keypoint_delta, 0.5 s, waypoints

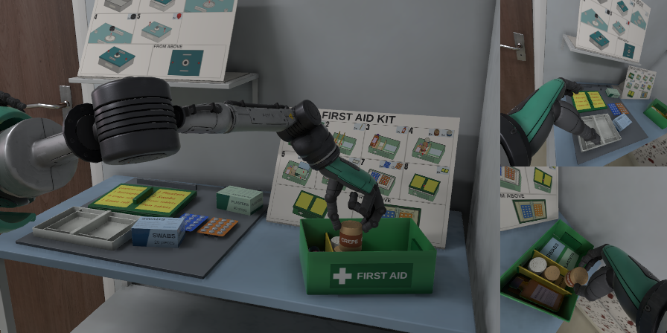R 182 376 858, 0 100 0, 100 0 0, 35, tips 15 21 124, 24 71 125, 6 71 125, -10 43 56, -22 42 51. L -569 218 1143, 80 55 -24, -33 7 -94, 96, tips 15 12 123, 21 -106 124, 4 -106 125, -13 -107 122, -28 -104 102. Base. Camera 507, 0 29 96, 100 1 0

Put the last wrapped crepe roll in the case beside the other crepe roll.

R500551500515500501486500501t501509499i499496499m500496499r500500500l500500500
